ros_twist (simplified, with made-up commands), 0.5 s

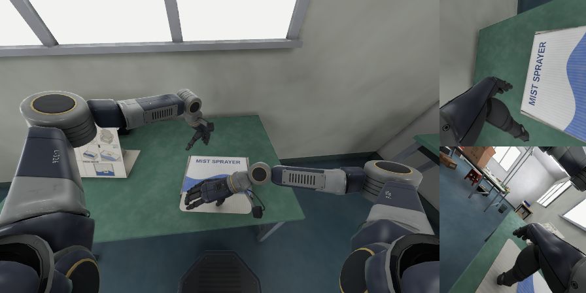R 309 56 916, -2 39 -92, -21 90 38, 96, tips 16 -8 123, 21 104 125, 4 107 125, -13 107 122, -28 104 102. L 570 102 951, -22 37 -90, -68 61 41, 96, tips 15 12 123, 21 -104 125, 4 -106 125, -13 -107 122, -27 -102 103. Base. Head 0 48. Camera 113 0 1452, 67 0 -75, 0 -100 0

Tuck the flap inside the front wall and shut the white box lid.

right_twist: {linear: {x: -0.006, y: 0.001, z: -0.078}, angular: {x: 0.03, y: -0.15, z: -0.06}}
right_gripper: {position: 0.096}
right_thumb: {thumb_x: 0.000, thumb_y: 0.000, thumb_z: 0.000}
right_index: {index_x: 0.000, index_y: 0.000, index_z: 0.000}
right_middle: {middle_x: 0.000, middle_y: 0.000, middle_z: 0.000}
right_ring: {ring_x: 0.000, ring_y: 0.000, ring_z: 0.000}
right_little: {little_x: 0.000, little_y: 0.000, little_z: 0.000}
left_twist: {linear: {x: 0.010, y: -0.118, z: -0.050}, angular: {x: 0.00, y: 0.34, z: 0.63}}
left_gripper: {position: 0.096}
left_thumb: {thumb_x: 0.000, thumb_y: 0.000, thumb_z: 0.000}
left_index: {index_x: 0.000, index_y: 0.000, index_z: 0.000}
left_middle: {middle_x: 0.000, middle_y: 0.000, middle_z: 0.000}
left_ring: {ring_x: 0.000, ring_y: 0.000, ring_z: 0.000}
left_little: {little_x: 0.000, little_y: 0.000, little_z: 0.000}
cmd_vel: {linear: {x: 0.000, y: 0.000}, angular: {z: 0.000}}
head: {pan: 0.00, tilt: 0.00}
